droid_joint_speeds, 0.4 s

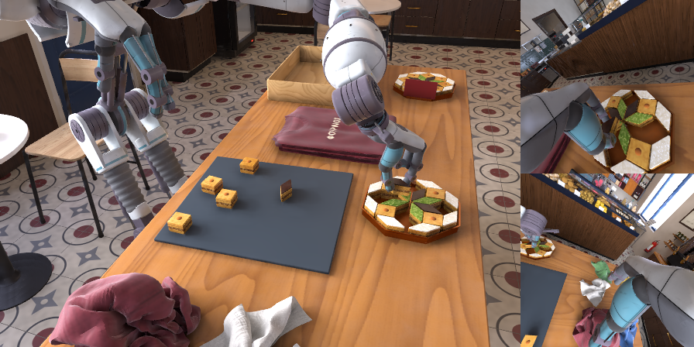R joints 25 109 11 127 -93 60 -134, 573 -391 406, 0 0 -100, 100 0 0, 119, tips 21 -14 152, 30 130 154, 6 130 155. L joints 107 20 -102 78 55 -95 122, 848 85 73, 0 1 -100, -49 -87 -1, 11, tips 22 -35 153, 23 -79 155, 9 -54 81. Torso joints 478. Base. Camera 1122 -764 652, -53 65 -54, 79 61 -5

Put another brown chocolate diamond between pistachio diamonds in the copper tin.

[0.00, 0.00, 0.00, 0.00, 0.00, 0.00, 0.00, 0.00, 0.000, 0.000, 0.000, 0.000, 0.000, 0.000, 0.000, 0.000, 0.000, -0.02, 0.01, 0.00, 0.00, -0.01, 0.01, 0.01, 1.00, 0.000, 0.000, 0.000, 0.000, 0.000, 0.000, 0.000, 0.000, 0.000, 0.000, 0.000, 0.000, 0.000]
